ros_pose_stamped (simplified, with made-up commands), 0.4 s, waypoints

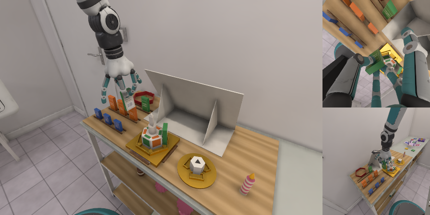R 481 -69 225, 14 -3 -99, -24 -97 0, 14, tips 0 -17 147, 90 -29 145, 8 11 147, -8 12 146, -89 -29 145. Base. Camera 107 -462 497, 71 44 -55, 52 -86 -2
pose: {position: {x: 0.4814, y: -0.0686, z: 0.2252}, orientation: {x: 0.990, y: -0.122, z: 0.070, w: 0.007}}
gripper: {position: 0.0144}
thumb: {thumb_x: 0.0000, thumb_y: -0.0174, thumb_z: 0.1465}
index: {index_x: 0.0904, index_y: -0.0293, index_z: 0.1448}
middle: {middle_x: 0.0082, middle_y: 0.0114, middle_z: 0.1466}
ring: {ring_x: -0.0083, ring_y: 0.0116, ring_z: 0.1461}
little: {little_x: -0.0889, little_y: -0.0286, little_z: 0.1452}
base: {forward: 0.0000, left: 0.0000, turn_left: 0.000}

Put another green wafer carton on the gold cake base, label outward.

pose: {position: {x: 0.4917, y: -0.1416, z: 0.1870}, orientation: {x: 0.952, y: -0.298, z: 0.072, w: 0.026}}
gripper: {position: 0.0000}
thumb: {thumb_x: 0.0000, thumb_y: -0.0081, thumb_z: 0.1425}
index: {index_x: 0.0900, index_y: -0.0291, index_z: 0.1450}
middle: {middle_x: 0.0068, middle_y: 0.0038, middle_z: 0.1432}
ring: {ring_x: -0.0071, ring_y: 0.0048, ring_z: 0.1431}
little: {little_x: -0.0887, little_y: -0.0284, little_z: 0.1453}
